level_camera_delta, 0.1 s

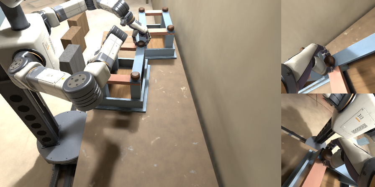R -210 606 702, 0 100 -1, -100 0 3, 39, tips 15 20 124, 24 74 125, 6 75 125, -9 41 62, -21 39 56. L -4 605 973, 0 100 0, -100 0 0, 39, tips 16 -20 124, 23 -74 125, 6 -74 125, -10 -40 62, -21 -40 56. Camera 821, -1 73 68, 100 1 0

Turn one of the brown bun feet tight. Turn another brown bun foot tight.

R500499500501548500485t501509498i499494499m500493498r499500497l500500498 L500500500500549500485t499490498i499506499m500507498r500500497l500499498
